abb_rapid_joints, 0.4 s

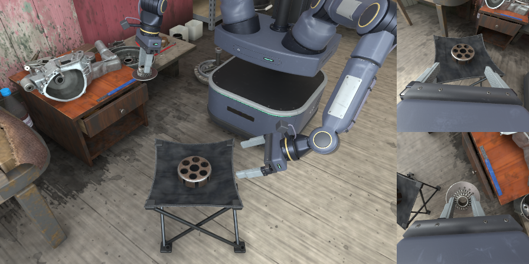R joints -11 39 -21 103 -26 25 38, 522 -265 233, 25 -10 -96, -37 -93 0, 38. L joints 30 68 7 68 48 52 49, 618 220 148, 37 -78 -50, -91 -42 0, 110. Torso joints 88. Camera 1150 461 773, -59 -45 -68, -61 79 0
T_ROB_R: MoveAbsJ [-11.2,38.6,-21.2,102.8,-26.4,25.3,37.8], vmax, fine, tool0;
T_ROB_R: g_MoveTo 38.2;
T_ROB_L: MoveAbsJ [30.5,67.6,6.8,67.9,48.2,51.8,49.1], vmax, fine, tool0;
T_ROB_L: g_MoveTo 110.0;
Set_torso [88.1];

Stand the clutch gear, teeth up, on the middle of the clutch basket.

T_ROB_R: MoveAbsJ [-15.8,47.5,-15.8,94.4,-26.4,27.4,35.6], vmax, fine, tool0;
T_ROB_R: g_MoveTo 28.7;
